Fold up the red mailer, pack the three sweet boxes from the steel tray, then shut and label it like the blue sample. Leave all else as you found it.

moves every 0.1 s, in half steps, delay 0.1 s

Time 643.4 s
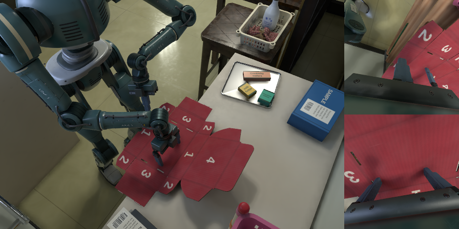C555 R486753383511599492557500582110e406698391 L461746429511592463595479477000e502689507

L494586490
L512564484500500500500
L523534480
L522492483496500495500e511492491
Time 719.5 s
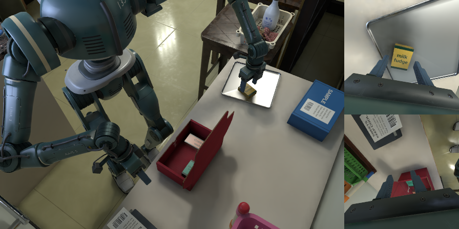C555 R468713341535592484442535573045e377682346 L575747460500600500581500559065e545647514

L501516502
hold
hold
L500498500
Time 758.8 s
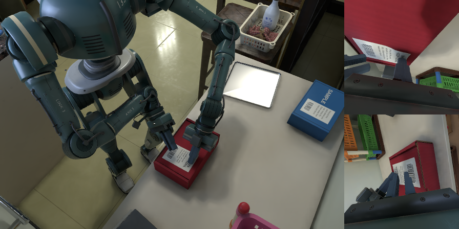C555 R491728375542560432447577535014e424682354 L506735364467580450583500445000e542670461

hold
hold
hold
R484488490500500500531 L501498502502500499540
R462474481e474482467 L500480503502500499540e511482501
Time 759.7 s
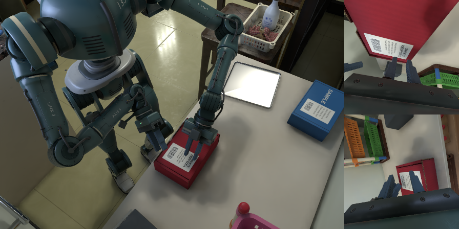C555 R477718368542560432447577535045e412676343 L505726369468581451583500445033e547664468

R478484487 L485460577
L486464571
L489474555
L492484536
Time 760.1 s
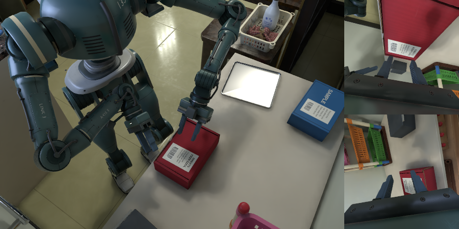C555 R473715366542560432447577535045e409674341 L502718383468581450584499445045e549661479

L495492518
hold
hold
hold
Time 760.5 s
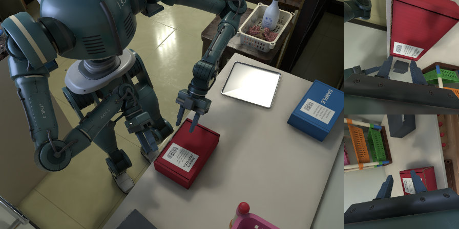C555 R473715366541560432447577535045e409674341 L501716388468581451584500445045e550659483

hold
hold
hold
hold
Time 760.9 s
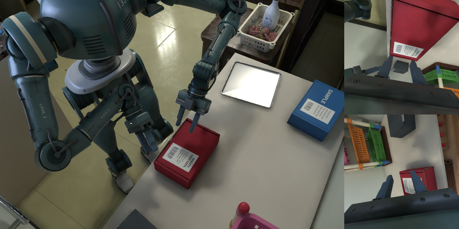C555 R473715366541560432447577535045e409674341 L501716388468581451584500445045e550659483

hold
hold
hold
hold
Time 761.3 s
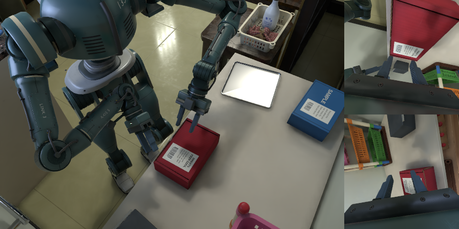C555 R473715366541560432447577535045e409674341 L501716388468581451584500445045e550659483

done
